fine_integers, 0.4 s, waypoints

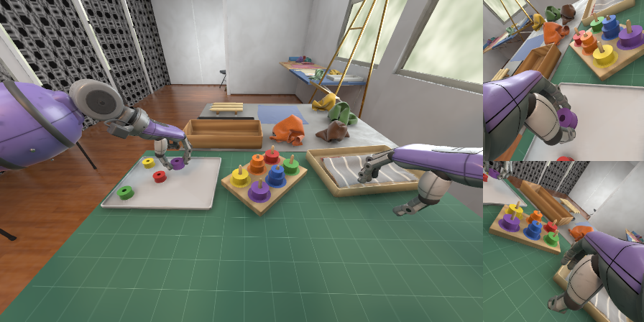R 433 -274 122, 16 7 -98, 92 36 18, 60, tips 15 9 125, 21 84 125, 4 84 125, -13 85 122. L 591 185 76, 0 0 -100, -69 72 0, 29, tips 15 -23 124, 24 -66 125, 6 -67 125, -10 -42 56. Base. Head 0 37. Camera 220 0 361, 80 0 -60, 0 -100 0
43328,-27437,12219,17069,25091,2259,5973,1498,939,12461,2071,8426,12527,392,8397,12541,-1294,8465,12180,59081,18460,7558,-11716,29131,-10,2886,1457,-2266,12440,2400,-6564,12531,565,-6740,12546,-980,-4198,5617,0,0,0,1,6489

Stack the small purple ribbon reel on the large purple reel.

43328,-27442,12217,17068,25092,2262,5972,1502,966,12456,2068,8444,12527,395,8412,12542,-1291,8483,12181,57830,14246,11092,-11670,29173,-15,1431,1511,-3252,12250,2302,-6053,12405,607,-6333,12408,-976,-4153,5638,-8,-20,-3,18,6493
